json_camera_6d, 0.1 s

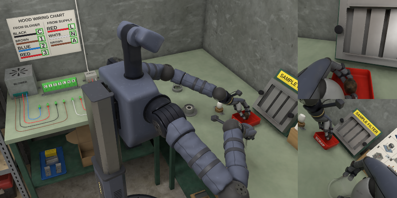R 430 192 1314, 17 72 67, 72 -55 42, 40, tips 16 18 124, 24 73 125, 7 73 125, -10 43 56, -22 42 51. L 541 91 1595, 47 87 16, -64 46 -61, 30, tips 17 -24 125, 25 -68 126, 6 -68 125, -10 -43 56, -22 -42 51. Base. Camera 1911, -3 -82 -57
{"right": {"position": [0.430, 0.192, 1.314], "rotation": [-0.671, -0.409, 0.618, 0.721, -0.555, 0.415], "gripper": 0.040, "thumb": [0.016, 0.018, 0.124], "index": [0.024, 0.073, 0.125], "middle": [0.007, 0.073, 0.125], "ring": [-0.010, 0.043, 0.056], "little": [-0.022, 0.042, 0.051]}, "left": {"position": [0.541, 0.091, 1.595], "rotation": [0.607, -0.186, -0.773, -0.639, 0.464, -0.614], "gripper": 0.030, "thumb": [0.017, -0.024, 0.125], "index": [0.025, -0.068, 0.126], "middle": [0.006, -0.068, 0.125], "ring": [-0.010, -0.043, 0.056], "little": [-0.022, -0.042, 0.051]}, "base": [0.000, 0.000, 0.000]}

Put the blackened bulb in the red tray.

{"right": {"position": [0.430, 0.192, 1.314], "rotation": [-0.671, -0.409, 0.618, 0.721, -0.555, 0.415], "gripper": 0.026, "thumb": [0.017, 0.040, 0.119], "index": [0.023, 0.062, 0.123], "middle": [0.006, 0.062, 0.122], "ring": [-0.010, 0.043, 0.056], "little": [-0.022, 0.042, 0.051]}, "left": {"position": [0.541, 0.084, 1.589], "rotation": [0.607, -0.186, -0.772, -0.639, 0.463, -0.614], "gripper": 0.044, "thumb": [0.016, -0.015, 0.124], "index": [0.025, -0.077, 0.125], "middle": [0.007, -0.077, 0.125], "ring": [-0.010, -0.041, 0.058], "little": [-0.021, -0.041, 0.054]}, "base": [0.000, 0.000, 0.000]}
